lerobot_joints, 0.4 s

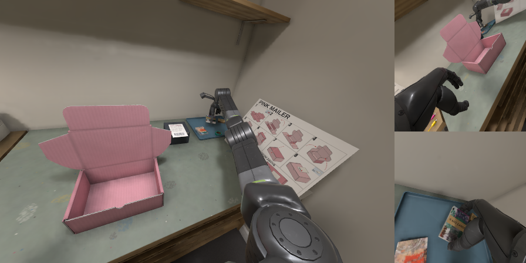R joints 87 58 -29 28 33 -68 15, 540 -774 61, 0 0 -100, 59 -81 0, 84, tips 15 -2 125, 24 97 126, 6 97 125, -10 41 56, -22 42 51. L joints 54 56 -23 131 84 -68 1, 433 141 118, 18 -27 -95, -51 80 -32, 40, tips 15 -20 125, 21 -75 125, 5 -75 125, -9 -38 58, -21 -38 54. Torso joints 160. Base. Head -50 26. Camera 154 -72 457, 47 -69 -55, -76 -64 15
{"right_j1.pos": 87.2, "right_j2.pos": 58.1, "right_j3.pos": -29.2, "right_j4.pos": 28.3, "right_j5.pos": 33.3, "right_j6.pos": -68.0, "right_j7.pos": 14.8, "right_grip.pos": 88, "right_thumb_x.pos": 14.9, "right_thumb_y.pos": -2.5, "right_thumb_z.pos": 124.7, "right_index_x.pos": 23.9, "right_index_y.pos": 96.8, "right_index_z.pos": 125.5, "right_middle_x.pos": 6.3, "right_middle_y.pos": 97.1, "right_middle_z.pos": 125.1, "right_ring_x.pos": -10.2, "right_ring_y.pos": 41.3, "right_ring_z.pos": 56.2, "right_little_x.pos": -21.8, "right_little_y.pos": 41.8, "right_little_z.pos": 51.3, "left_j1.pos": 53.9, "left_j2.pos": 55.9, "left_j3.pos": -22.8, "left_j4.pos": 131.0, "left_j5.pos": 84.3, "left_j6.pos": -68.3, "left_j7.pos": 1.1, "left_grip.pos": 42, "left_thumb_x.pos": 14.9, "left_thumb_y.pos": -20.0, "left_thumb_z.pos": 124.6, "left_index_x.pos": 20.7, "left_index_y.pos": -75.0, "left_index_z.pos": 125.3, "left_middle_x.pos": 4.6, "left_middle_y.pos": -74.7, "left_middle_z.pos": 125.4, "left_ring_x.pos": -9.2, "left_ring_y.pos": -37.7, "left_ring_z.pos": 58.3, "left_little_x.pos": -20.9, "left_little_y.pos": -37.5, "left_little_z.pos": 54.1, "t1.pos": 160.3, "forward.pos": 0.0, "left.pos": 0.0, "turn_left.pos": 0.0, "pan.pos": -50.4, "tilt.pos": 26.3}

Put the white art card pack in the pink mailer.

{"right_j1.pos": 84.5, "right_j2.pos": 60.0, "right_j3.pos": -29.2, "right_j4.pos": 33.9, "right_j5.pos": 35.3, "right_j6.pos": -70.4, "right_j7.pos": 16.7, "right_grip.pos": 73, "right_thumb_x.pos": 15.3, "right_thumb_y.pos": 11.1, "right_thumb_z.pos": 126.1, "right_index_x.pos": 22.9, "right_index_y.pos": 90.5, "right_index_z.pos": 126.4, "right_middle_x.pos": 6.2, "right_middle_y.pos": 89.0, "right_middle_z.pos": 125.2, "right_ring_x.pos": -10.1, "right_ring_y.pos": 43.2, "right_ring_z.pos": 55.5, "right_little_x.pos": -21.4, "right_little_y.pos": 41.8, "right_little_z.pos": 51.0, "left_j1.pos": 53.7, "left_j2.pos": 56.0, "left_j3.pos": -22.8, "left_j4.pos": 131.0, "left_j5.pos": 84.2, "left_j6.pos": -68.3, "left_j7.pos": 1.1, "left_grip.pos": 42, "left_thumb_x.pos": 15.1, "left_thumb_y.pos": -19.3, "left_thumb_z.pos": 124.8, "left_index_x.pos": 20.7, "left_index_y.pos": -75.1, "left_index_z.pos": 125.3, "left_middle_x.pos": 4.6, "left_middle_y.pos": -74.6, "left_middle_z.pos": 125.3, "left_ring_x.pos": -9.5, "left_ring_y.pos": -38.0, "left_ring_z.pos": 58.2, "left_little_x.pos": -20.4, "left_little_y.pos": -37.5, "left_little_z.pos": 54.1, "t1.pos": 160.6, "forward.pos": 0.0, "left.pos": 0.0, "turn_left.pos": 0.0, "pan.pos": -50.4, "tilt.pos": 26.3}
